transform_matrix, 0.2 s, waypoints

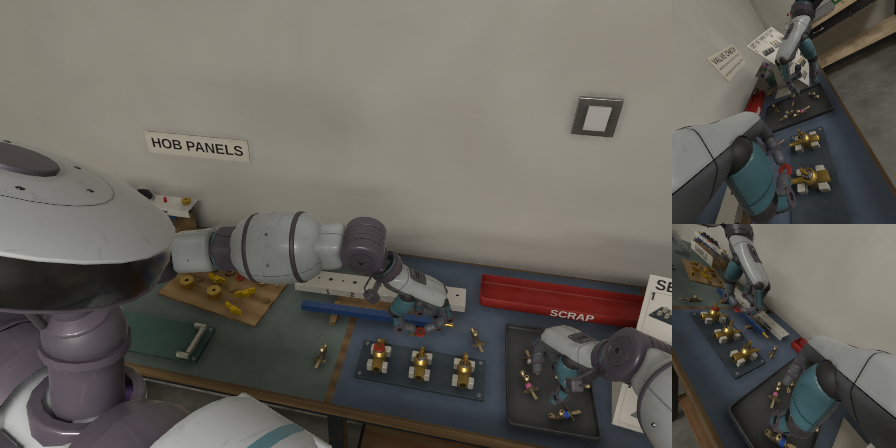R 689 -324 97, 3 12 -99, 70 70 11, 28, tips 21 24 153, 22 91 155, 9 54 93. L 670 -69 100, 0 0 -100, -63 78 0, 6, tips 25 -38 134, 27 -73 136, 8 -55 79. Base. Camera -62 -386 954, 66 47 -59, 56 -83 -3
right matrix: -0.712 0.701 0.028 0.689 0.699 0.705 0.122 -0.324 0.065 0.106 -0.992 0.097; gripper: 0.028; thumb: 0.021 0.024 0.153; index: 0.022 0.091 0.155; middle: 0.009 0.054 0.093
left matrix: -0.777 -0.630 0.003 0.670 -0.630 0.777 -0.001 -0.069 -0.002 -0.003 -1.000 0.100; gripper: 0.006; thumb: 0.025 -0.038 0.134; index: 0.027 -0.073 0.136; middle: 0.008 -0.055 0.079
base: 0.000 0.000 0.000

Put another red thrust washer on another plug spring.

right matrix: -0.712 0.701 0.028 0.689 0.699 0.705 0.121 -0.323 0.065 0.106 -0.992 0.098; gripper: 0.027; thumb: 0.021 0.025 0.153; middle: 0.009 0.055 0.093
left matrix: -0.773 -0.635 0.008 0.669 -0.635 0.773 -0.007 -0.070 -0.002 -0.010 -1.000 0.088; gripper: 0.000; thumb: 0.025 -0.046 0.130; index: 0.028 -0.065 0.131; middle: 0.008 -0.055 0.078
